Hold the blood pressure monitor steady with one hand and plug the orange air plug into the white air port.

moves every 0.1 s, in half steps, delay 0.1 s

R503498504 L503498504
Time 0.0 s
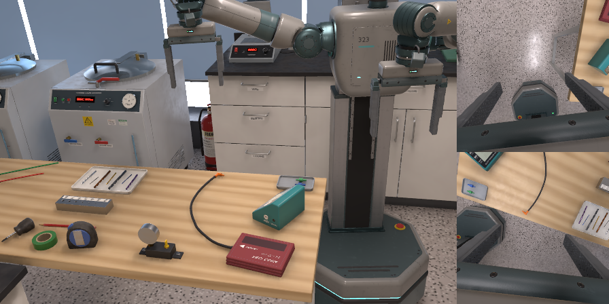C527 R468605564500600500400500508128e464554648 L594622495500600500400500507128e668565536

R503506504500502500500 L497502505500502502500
R505522503500504500485 L485508507498504502492
R507550503500510500500 L461520509497510509500
R509584503500516498485 L433536513494518513493
R511616502499524496500 L404552518493530521500
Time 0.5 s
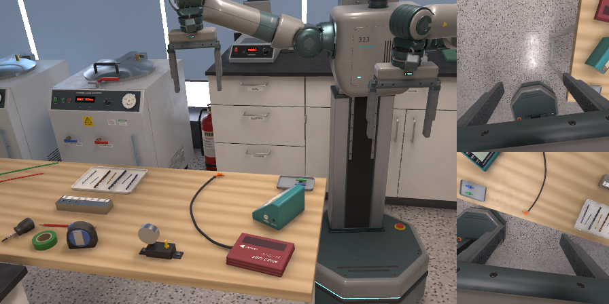C527 R469610565500600500401500512100e463556649 L590624496497600499401497511113e667566536

R512642502499534496486 L378562525493540530492e462558492
R514656502499540494500 L365568529494548537500e460572491
R518662501497544494485 L359570532497552541493e461584495
R518662501497542494500 L360572534499552543500e447594497
R518662501497540496485 L362574536503550542492e436598505
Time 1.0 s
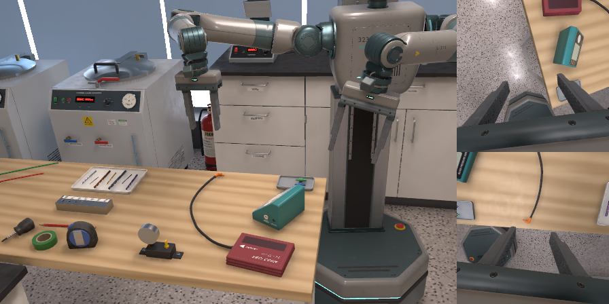C527 R471643564504600499408504538069e457576650 L563638501474597501412476542098e660579534

R516652501497534496500 L376574533504542536500e427594512
R514640502497528496500 L393572528502532526500
R510610500498518498500 L420560522501520516500
R506578501 L450546517
R506544501 L475528510
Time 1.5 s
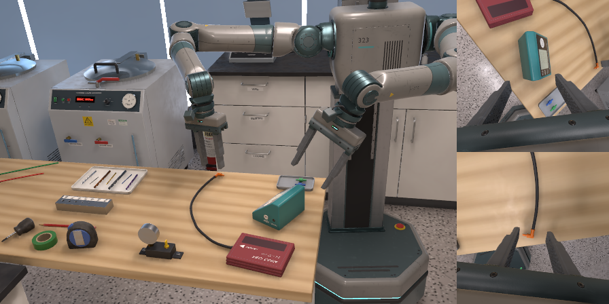C527 R474673564506600497418507557054e456586649 L538654507457589513433459562090e645597536

hold
L500502502500500502500
hold
R500498502
hold
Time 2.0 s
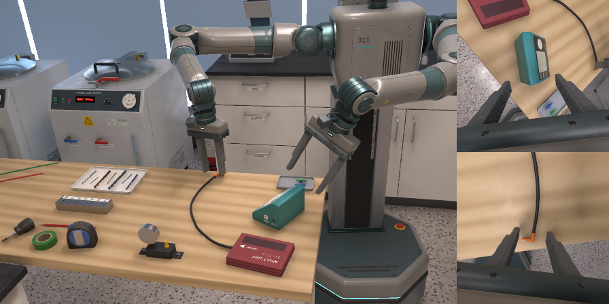C527 R474677564506600496418507557054e455590648 L536657507456589513434458562090e642600538

hold
R503496504
R503494506 L505496505
L505494505
hold
hold
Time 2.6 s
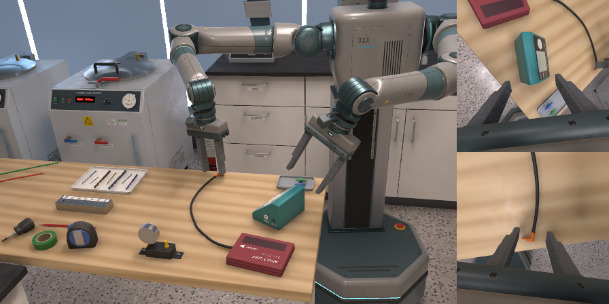C527 R474677564506600496418507557054e455589648 L537656508456589513434458562090e643600537

L503498504
hold
R502498502500500500492 L503500504
R502504502 L497510505
R502510502498502500490 L491524506
R502518502 L481542507
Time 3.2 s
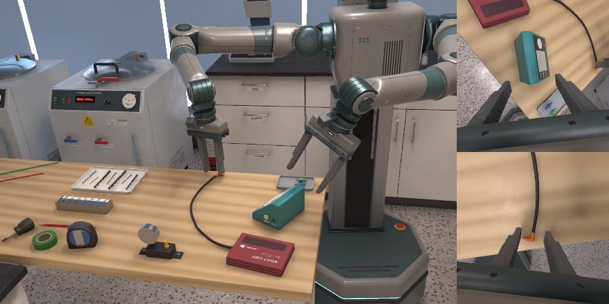C527 R474677564506600496418507557046e455589648 L536657508456589513434458562090e643600537

R500522502 L475554508
R502520500 L473556511
R502514500500500500494 L475550510
R502508502 L481540509498498500500
R502500502500500500470 L487530508
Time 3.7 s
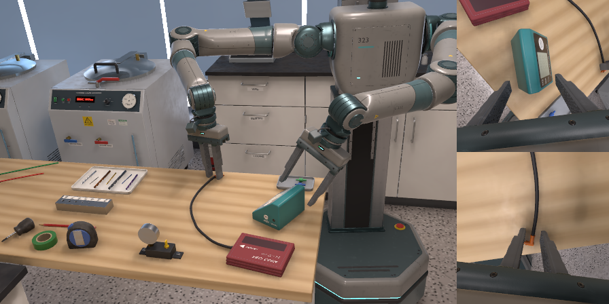C527 R474682564506600496419507558030e455591648 L531668509456589514434458562090e637607540

L493518505
R502498502
hold
L502496502500500500460
L503496504500500500460
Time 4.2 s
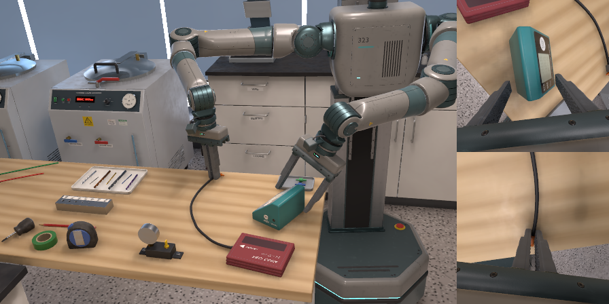C527 R474682564506600496419507558008e455592648 L529672510456589513433458562090e634610542

L503496504500500500460
L503498504500500502460
L501502504500500500490
R500486502 L501504504500500500490
R502470498 L501504504500500500490
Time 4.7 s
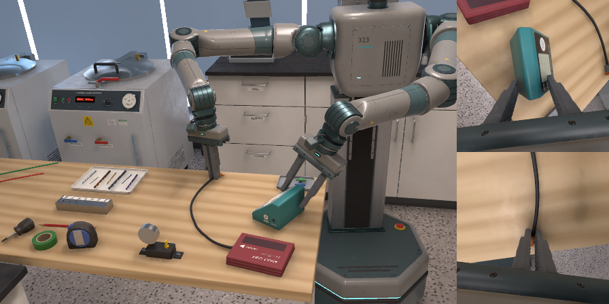C527 R474682564506600496419507558008e455592647 L529671510455589513433458561057e635609542

R507450472496490503500 L499506506
R517438442493478505500 L499508506
R522450415489466508500e510666439
R527466396487458508500e523676411 L497512507
R532480379483448509500
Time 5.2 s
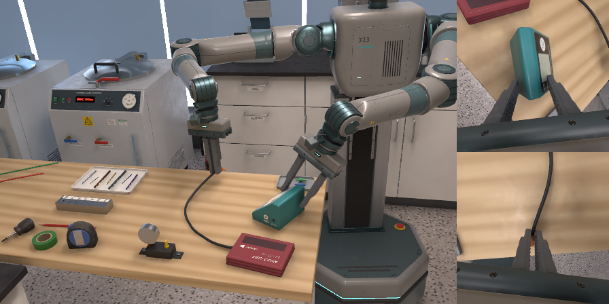C527 R476673556504600493413507549008e455605644 L529671510455589512433458561057e635609542

R540488363477436510500
R544490351473426509500
R545492348468420505500
R547492346466416502500
R547492348465416498500
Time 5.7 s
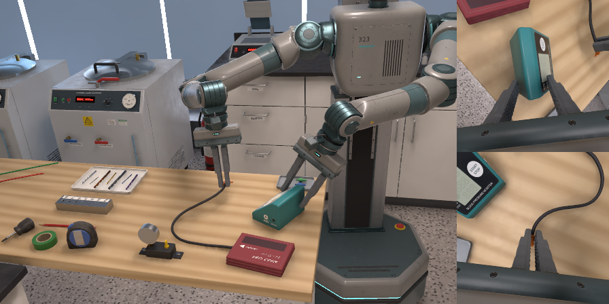C527 R484670527506598479400507502008e463630620 L529671510455589513433458561057e634609542

R547492348466416494500
R547494348468420491500
R551500357472428491500
R559510379476440490500
R562518412483456493500
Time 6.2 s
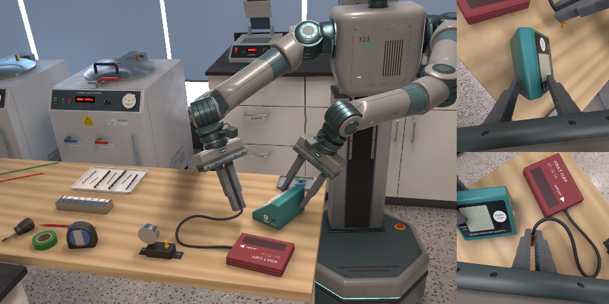C527 R493669494529590468418506443008e475635596 L529671510455589513433458561057e634609542

R559522453489472496500
R551518487493484497500
R540510509
R529504515
R516500513
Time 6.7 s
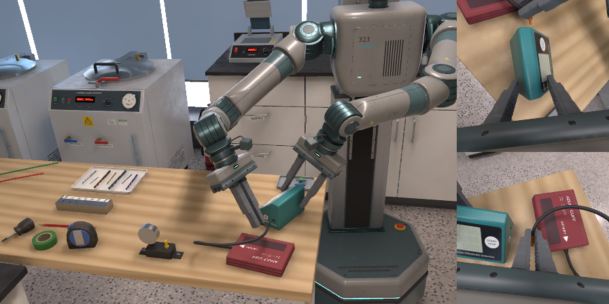C527 R505673483539587469433503426008e483638587 L529671510455589513433458561057e634609542

hold
hold
hold
hold
hold
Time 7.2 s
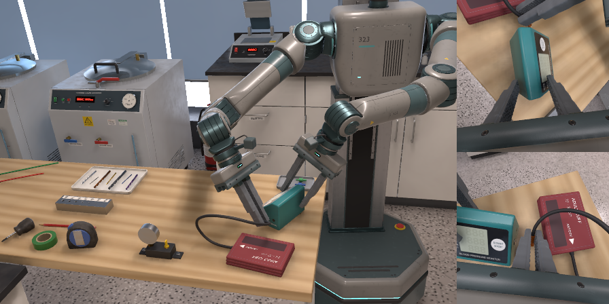C527 R507673485539586469433503426008e483639588 L529671510455589513433458561057e634609542

R500498500
R500500498
hold
hold
hold
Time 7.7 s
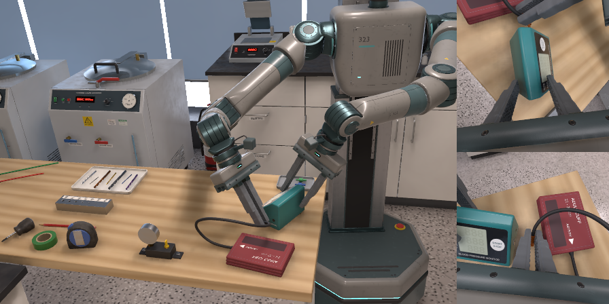C527 R507673485540586469433504426008e483639587 L529671510455589513433458561057e634609542

hold
R503496508
R506496511500502502500
R509498515
R508498513
R508500511
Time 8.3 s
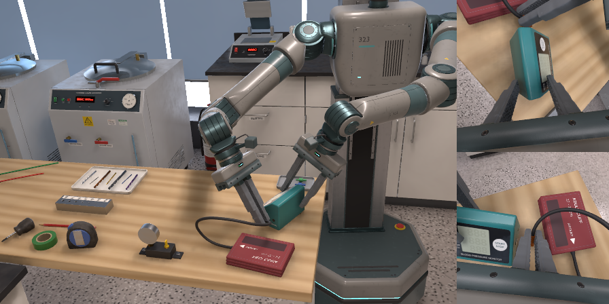C527 R508673486539587468433503426008e482639589 L529671510455589513433458561057e634609542

R508498509
R510500509
R508498509500500498500
R510500509502500498500 L495512505
R510500509504500497500
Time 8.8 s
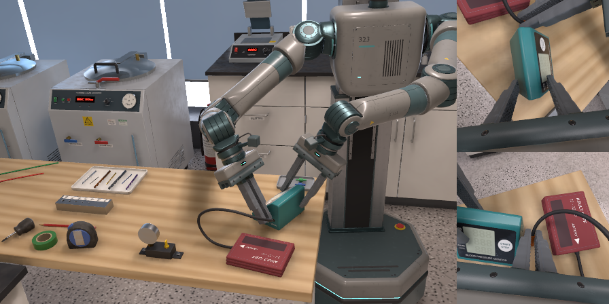C527 R509673487538587468432503426008e481640590 L529671510455589513433458561057e634609542

R510500510505502495500
R510502510
R510502510503502495500
L494512503
hold
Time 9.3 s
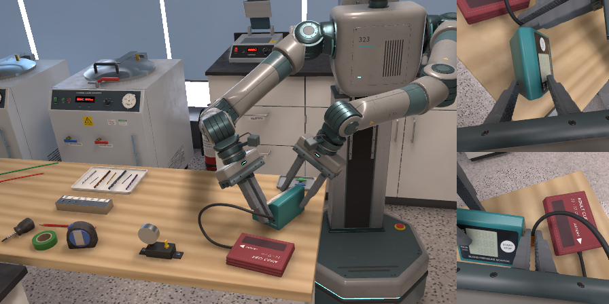C527 R510673488539586468431504427008e481641591 L529671510456589513433458561057e634609542

hold
hold
R503502506
R501502504
R499500504
R499500504502500500510
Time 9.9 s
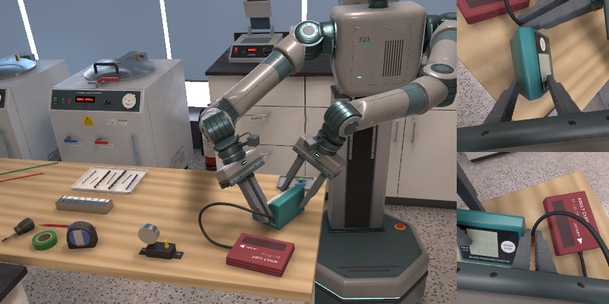C527 R510673488540586468431505428008e481641591 L529671510456589513433458561057e633609542

R499500504502500502506
hold
hold
hold
R500500502
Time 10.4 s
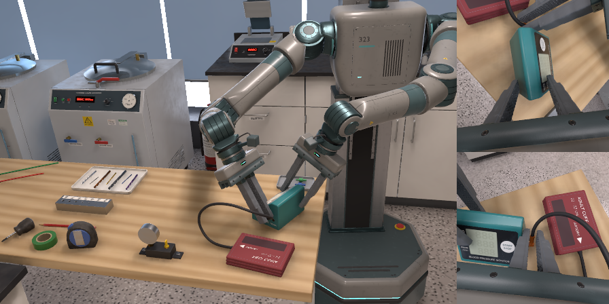C527 R510673488539586469431505428014e481640591 L529671510456589513434457562057e633609543

R498500500
R494494503
R490486504
R478484502500498500500
R469488497498498502500
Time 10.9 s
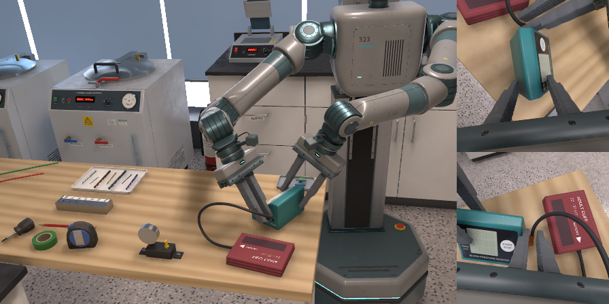C527 R509672488540586469431506428014e481640590 L529671510456589513434457562056e633609543

R464500490496496503500
R467510485497496505485
R482520487496498503500
R500526490
R512522500
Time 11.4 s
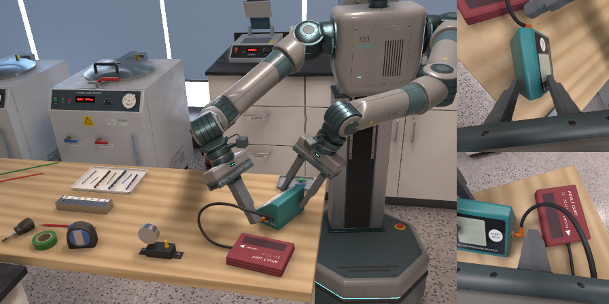C527 R502673486539586468433503426000e481638589 L529671510456589513434457562056e633609542

R516512509
R516504513
R515500514 L494514503
R514500512
R514502512 L492514501
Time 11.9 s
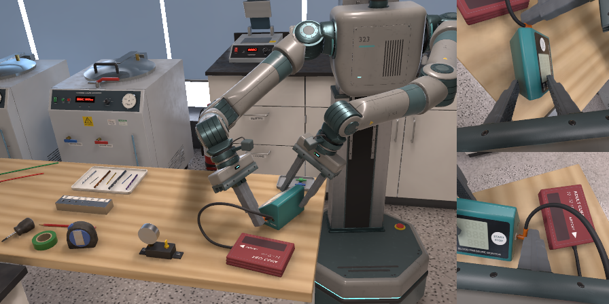C527 R505676487538586467432502426000e481640591 L529671510456589513434457562056e633609542

R519502515
R521504517
R516502513
hold
hold
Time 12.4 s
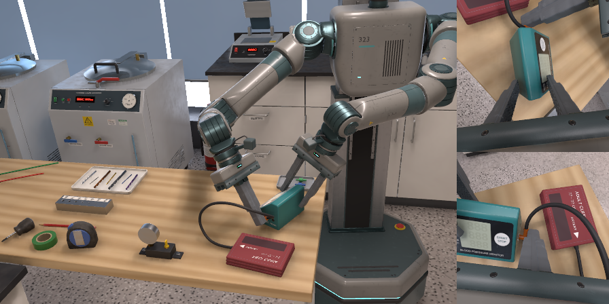C527 R506676488537586466432501427000e480641593 L529671510456589514434457562056e632609543

hold
R509502505 L494512503
R500498500 L499512506
R485486494 L499512508
R468470491 L499514508498500500533
R455446496
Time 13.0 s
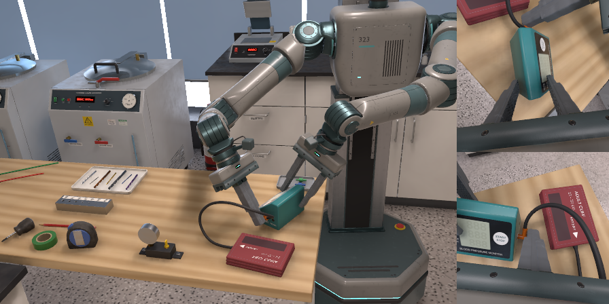C527 R505675488538586467432502426000e481641592 L529671510455588513434457562056e634609542

R450430504 L499510508
R450418515 L506488501
R452414516500500502520 L514476500
R456420516 L522462496e513476492
R462432513500500500527 L530446495
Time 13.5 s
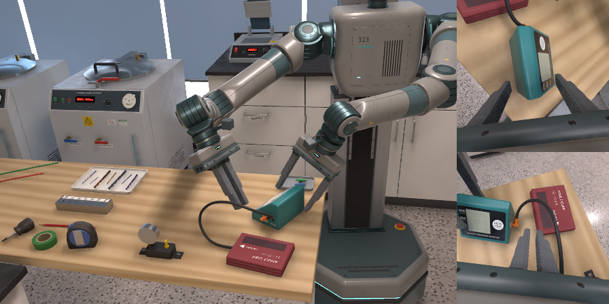C527 R493660489539587468433503426020e478632590 L529671510456589513434458562089e635609542

R471448511 L537428492
R481464509 L543416491
R491480508 L543418491
R499490504 L539426493
L530446497
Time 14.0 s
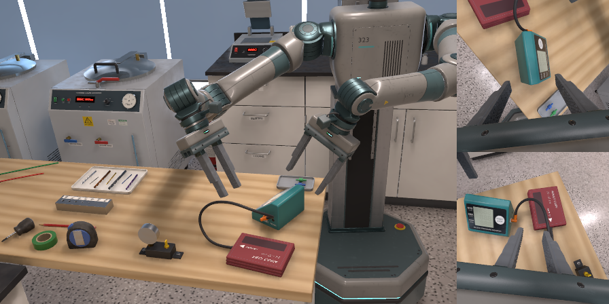C527 R488651490539586468433503426039e476626589 L537656508456589512434458562089e643601537

R502498502 L520462499
hold
L506490501
hold
hold
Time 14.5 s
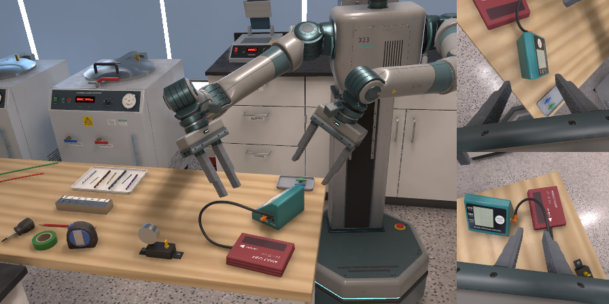C527 R488651490539586468433503426039e476626589 L540650507456589513434458562089e647597536

hold
hold
hold
hold
R505496503
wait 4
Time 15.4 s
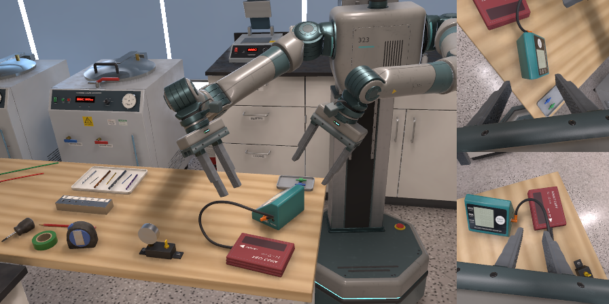C527 R488651490539586468433503426039e476626589 L540650507456589513434458562089e647597536

hold
hold
hold
hold
hold
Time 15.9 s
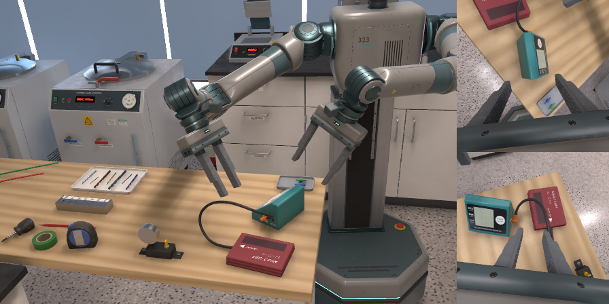C527 R488651490539586468433503426039e476626589 L540650507456589513434458562089e647597536

done
